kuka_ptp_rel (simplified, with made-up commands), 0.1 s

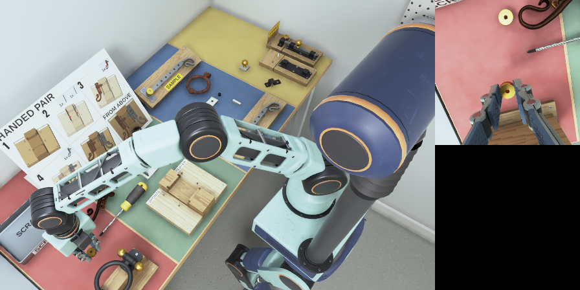R joints -48 49 14 67 -12 66 55, 380 513 74, -1 0 -100, 12 -99 0, 22. Torso joints 363. Base. Camera -82 506 1045, 37 -41 -83, -74 -67 -1

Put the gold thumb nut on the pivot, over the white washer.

PTP_REL {A1 1.41, A2 -3.49, A3 0.24, A4 3.67, A5 0.52, A6 -0.17, A7 -0.80}
GRIP(0.1)
